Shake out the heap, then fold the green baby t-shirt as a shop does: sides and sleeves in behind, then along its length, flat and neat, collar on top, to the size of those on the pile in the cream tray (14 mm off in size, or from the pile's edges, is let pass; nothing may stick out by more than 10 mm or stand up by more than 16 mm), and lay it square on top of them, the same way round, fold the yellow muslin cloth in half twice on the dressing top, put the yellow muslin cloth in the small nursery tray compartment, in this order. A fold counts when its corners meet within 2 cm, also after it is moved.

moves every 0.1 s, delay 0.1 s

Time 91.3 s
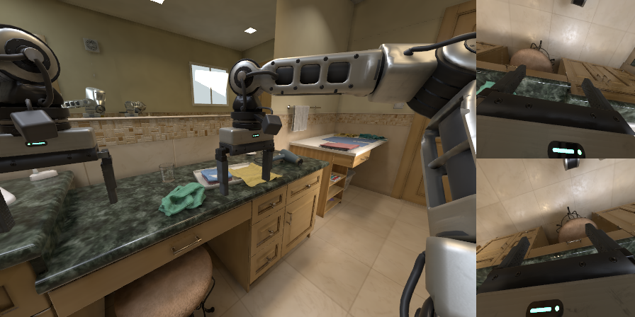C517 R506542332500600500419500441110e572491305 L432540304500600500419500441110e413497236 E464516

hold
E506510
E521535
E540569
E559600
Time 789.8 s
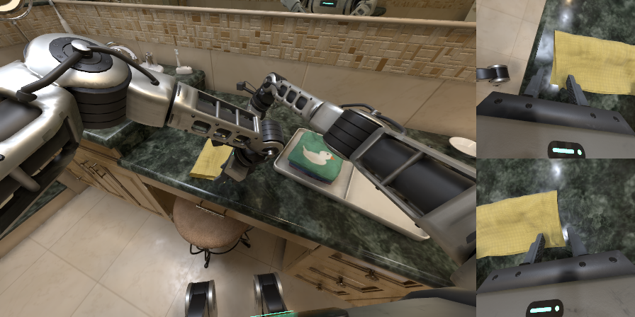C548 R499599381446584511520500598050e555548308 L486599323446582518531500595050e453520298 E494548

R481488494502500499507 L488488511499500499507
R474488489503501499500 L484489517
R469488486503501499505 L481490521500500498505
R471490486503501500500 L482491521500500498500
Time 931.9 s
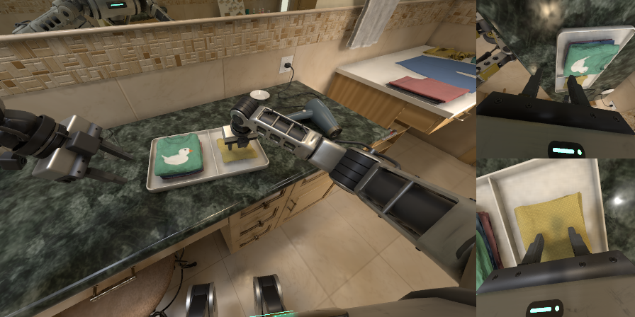C548 R500610363490593536597500526049e562567299 L436575308538589525493475597049e375550238 E494548

R500504500
R500503500
R500503500
hold
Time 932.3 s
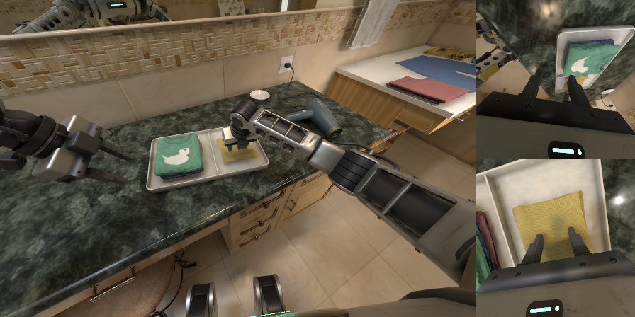C548 R499611363490593536597500526049e562567299 L436575308538589525493475597049e375550238 E494548

R500502500
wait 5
R500501500
hold
R501501500500501500500
R502501500500502500500
R503501501500502500500
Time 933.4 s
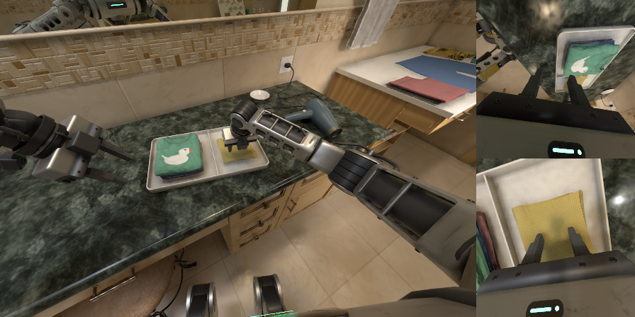C548 R500611363491593537597500524049e562568299 L436575308538589525493475597049e375550238 E494548

R503501501499503500500
R504501501499503500500
R504501501500503500500
R504501501500504500500
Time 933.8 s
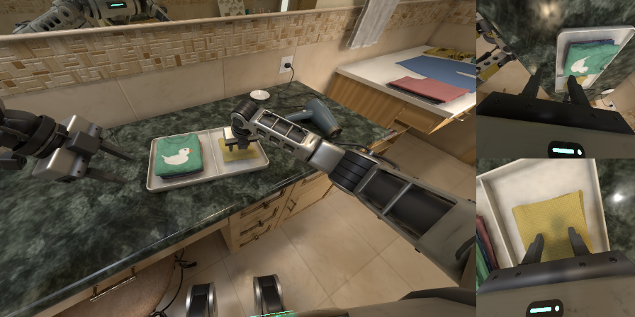C548 R501611363492593537598500520049e562568299 L436575308538589525493475597049e375550238 E494548

R504501501500504500500
R504501501500504500500
R504501501500503499500
R504501501500503499500
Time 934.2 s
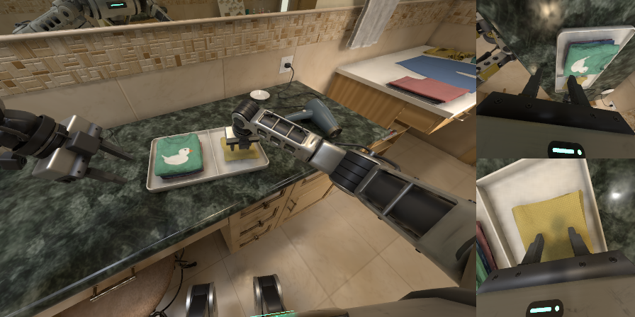C548 R503611363494593537599500515049e563568299 L436575308538589525493475597049e375550238 E494548

R503501501500503500500
R502501501
R501501501500501500500
hold
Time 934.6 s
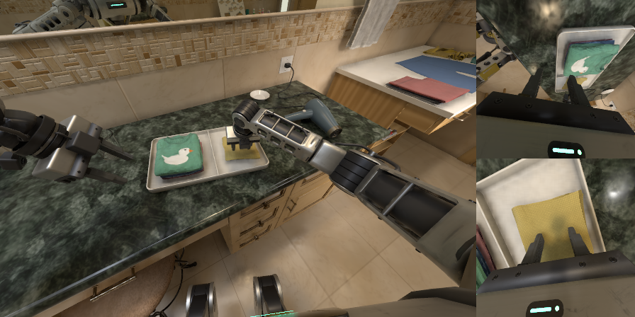C548 R504611364495593537599500512049e563568299 L436575308538589525493475597049e375550238 E494548

hold
R499501500500499500500
R499501500500498500500
R498501500500498500500
R497501499500497500500
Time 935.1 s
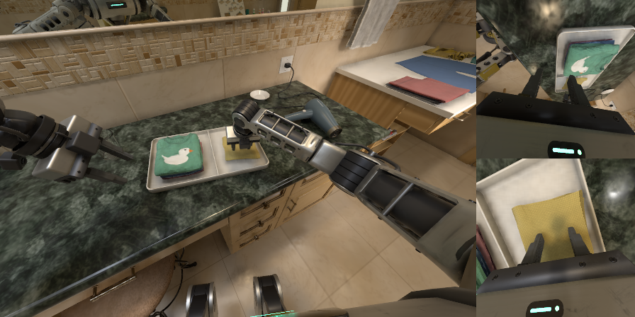C548 R503611364495593537599500513049e563568299 L436575308538589525493475597049e375550238 E494548

R496501499500497500500
R496501499500497500500
R495501499500496500500
R495501499500496500500
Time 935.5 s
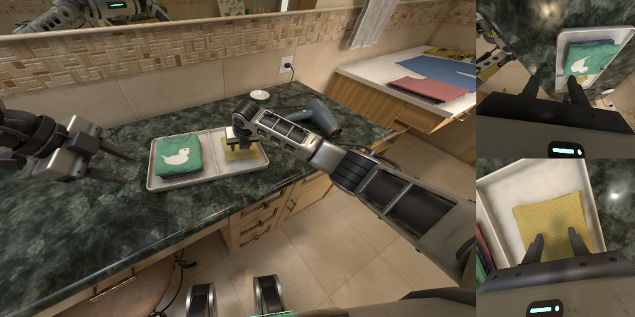C548 R502611363494593537599500517049e563568299 L436575308538589525493475597049e375550238 E494548

R496501499500496500500
R496501499500496500500
R496501499500497500500
R496501499500497500500
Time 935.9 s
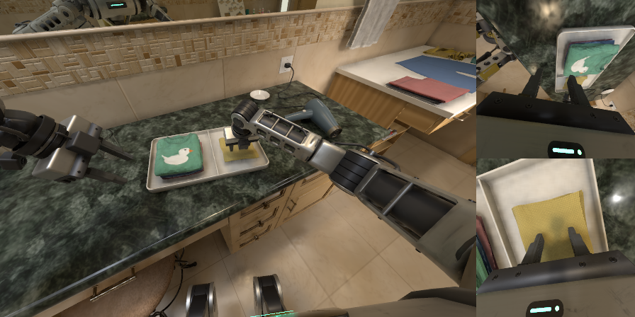C548 R501611363492593537597500523049e562567299 L436575308538589525493475597049e375550238 E494548

hold
R498501499500498500500
hold
hold
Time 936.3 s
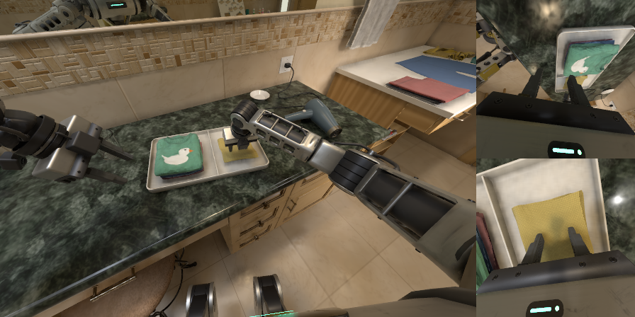C548 R500611363491593537597499525049e562567299 L436575308538589525493475597049e375550238 E494548

R499501500
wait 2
R499497500
R499493500499499500503
R499489500
R500488500500500500500
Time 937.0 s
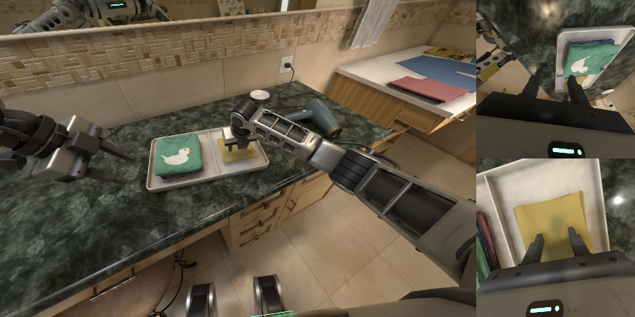C548 R500610362491593536597500526052e562566300 L436575308538589525493475597049e375550238 E494548

R500489501e499499500
R500491501
R500494500500501500500
R501494501499503500505
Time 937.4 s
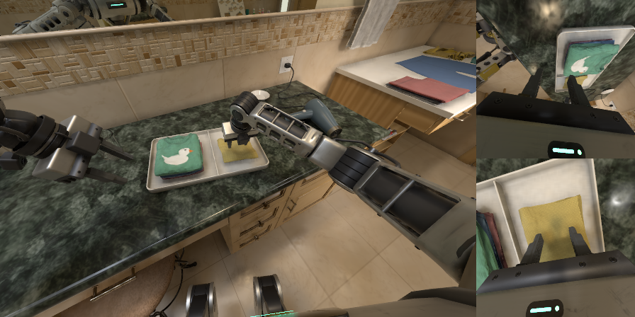C548 R500606363491593536597500526052e562566300 L436575308538589525493475597049e375550238 E494548

R502496501498506500500
R502497501497509500503
R502497501496511500500
R503497501495513500504
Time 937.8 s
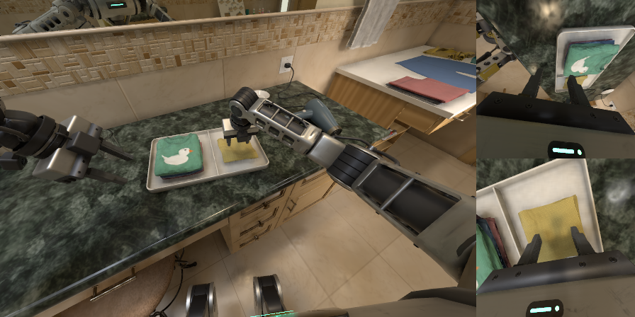C548 R501604363494594533599501516059e559565301 L436575308538589525493475597049e375550238 E494548

R504497501495515500500
R504497502496516500503
R504498502496517500500
R504499502496518500504
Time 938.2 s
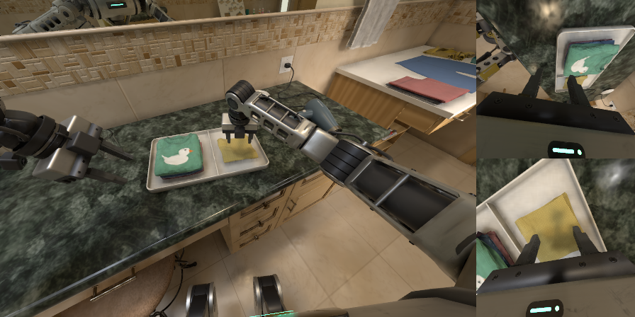C548 R502603364501596528600501493066e555563302 L436575308538589525493475597049e375550238 E494548

R504499502496518500500
R504499502497517500503
R505499502497516500500
R504499501498515500500
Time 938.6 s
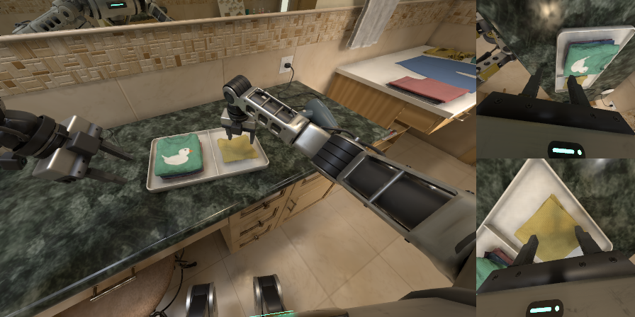C548 R504602364507597521595500467073e551560303 L436575308538589525493475597049e375550238 E494548

R504500502498515502500
R504501502498514503505
R504501501498514504500
R503501501498515505503
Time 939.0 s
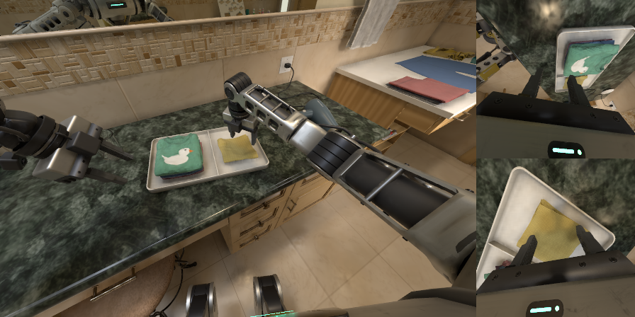C548 R506602365508598516585502448078e549560303 L436575308538589525493475597049e375550238 E494548

R503502501496516506500
R503502502496516507503
R503502502496516507500
R504503501495516507503
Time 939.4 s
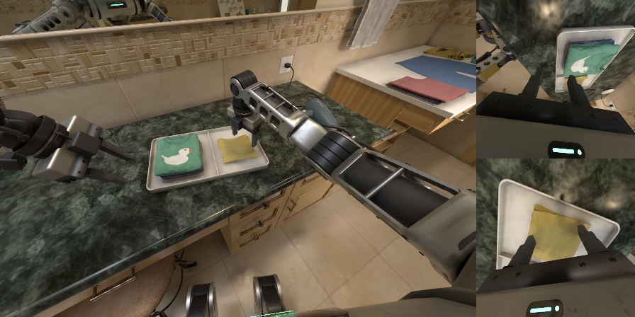C548 R507603366502600510570506429084e549560303 L436575308538589525493475597049e375550238 E494548

R503502501494515507500
R503502502494515507500
R503502502495514507500
R503502501495513507504
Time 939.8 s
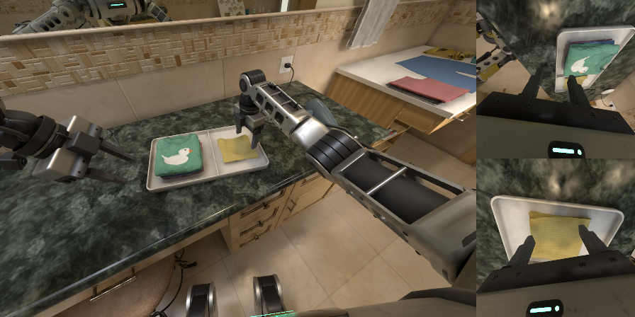C548 R508604366493600502551505414087e549559304 L436575308538589525493475597049e375550238 E494548

R503502501494512506500
R502502501494511505500
R501501501496509504500
R501501501497507503500
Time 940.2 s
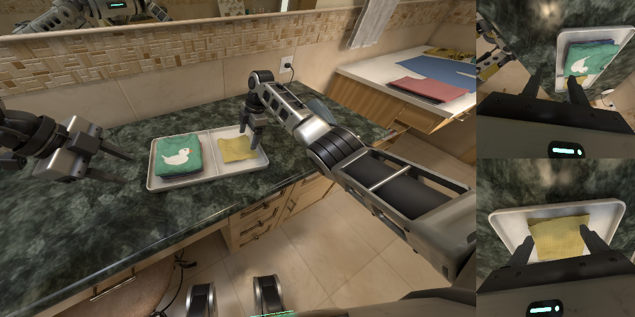C548 R509605367484599496535502406091e549558304 L436575308538589525493475597049e375550238 E494548

R501501500498504501500
R500500500
hold
hold
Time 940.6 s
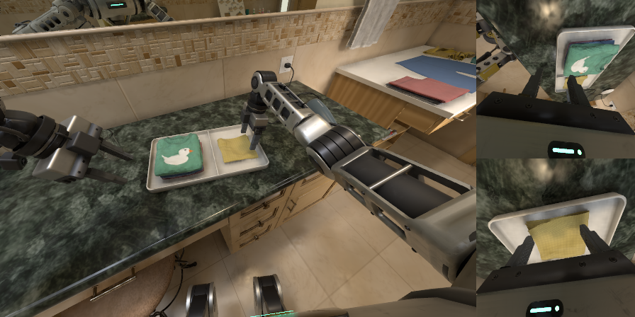C548 R510605367482598494531500405091e549557304 L436575308538589525493475597049e375550238 E494548

R500502500
R500505500
R500507499
R500508499
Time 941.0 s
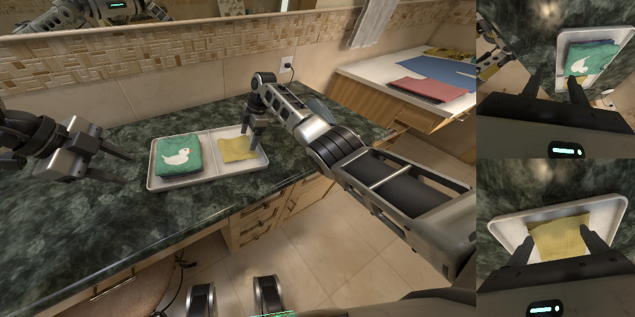C548 R510607367482598494531500405091e548558304 L436575308538589525493475597049e375550238 E494548

R500508500
R500508500
R500507500
R500507500
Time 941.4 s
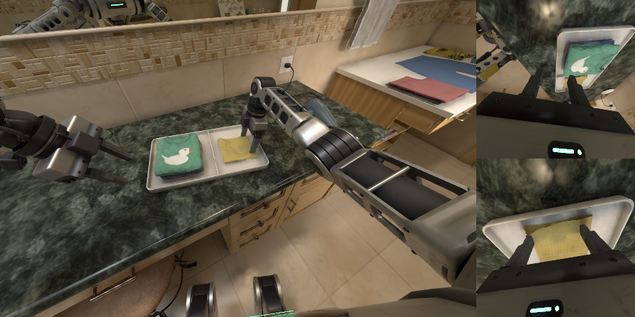C548 R510610367482598494531500405091e548559304 L436575308538589525493475597049e375550238 E494548

R500505500
R500504500
R500503500
R500503500
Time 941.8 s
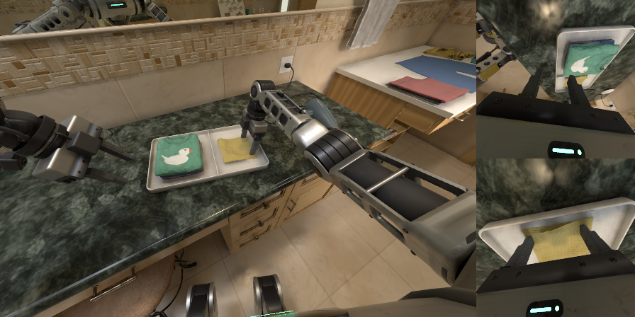C548 R510612367482598494531500405091e548559303 L436575308538589525493475597049e375550238 E494548

R500503500
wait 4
R500503499500500500496
hold
hold
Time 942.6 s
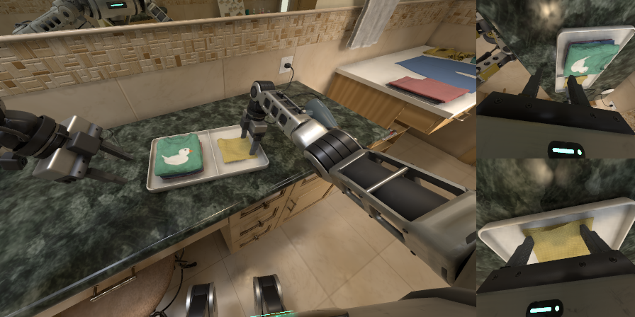C548 R510612367482598495531500405087e548559304 L436575308538589525493475597049e375550238 E494548

hold
R501503500499500500495
hold
hold
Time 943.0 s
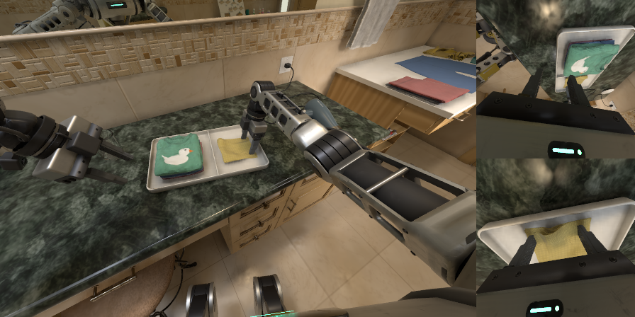C548 R510612367482598494531500405082e547559304 L436575308538589525493475597049e375550238 E494548

R501503499
R501503499500500500494
hold
R501503499
